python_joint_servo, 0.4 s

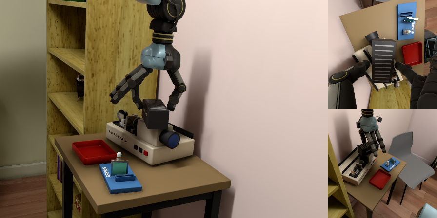R joints 73 44 66 109 -46 61 -154, 608 -263 998, -2 1 -100, -97 22 2, 68, tips 0 -47 176, 30 123 158, 0 45 178, -30 123 158. Torso joints 487. Camera 193 -1192 1261, 42 87 -27, 91 -41 9
arm.servo_j([1.278, 0.762, 1.161, 1.897, -0.799, 1.071, -2.691])
arm.gripper.move(0.068)
arm.move_thumb(0.000, -0.047, 0.176)
arm.move_index(0.030, 0.123, 0.158)
arm.move_middle(0.000, 0.045, 0.178)
arm.move_ring(-0.030, 0.123, 0.158)
torso.move(0.487)

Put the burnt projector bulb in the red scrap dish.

arm.servo_j([1.310, 0.704, 1.283, 1.977, -0.775, 1.088, -2.783])
arm.gripper.move(0.037)
arm.move_thumb(0.000, -0.031, 0.176)
arm.move_index(0.030, 0.124, 0.157)
arm.move_middle(0.000, 0.028, 0.178)
arm.move_ring(-0.030, 0.124, 0.157)
